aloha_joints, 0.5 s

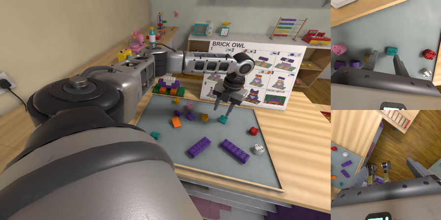R joints 132 32 -117 72 -57 98 -146, 496 -221 339, 0 0 -100, 0 -100 0, 110. L joints 77 50 -81 82 82 -88 48, 506 310 62, -1 0 -100, 30 -95 -1, 44. Torso joints 335. Base. Head 60 43. Camera 81 72 453, 36 63 -68, 87 -50 0
[1.338, 0.881, -1.408, 1.426, 1.428, -1.540, 0.842, 0.40, 2.297, 0.561, -2.046, 1.263, -0.989, 1.715, -2.545, 1.00, 0.335, 0.000, 0.000, 0.000, 1.049, 0.750]

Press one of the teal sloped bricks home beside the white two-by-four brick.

[1.319, 0.840, -1.407, 1.422, 1.410, -1.521, 0.922, 0.40, 2.297, 0.561, -2.046, 1.262, -0.989, 1.715, -2.545, 1.00, 0.335, 0.000, 0.000, 0.000, 1.048, 0.750]
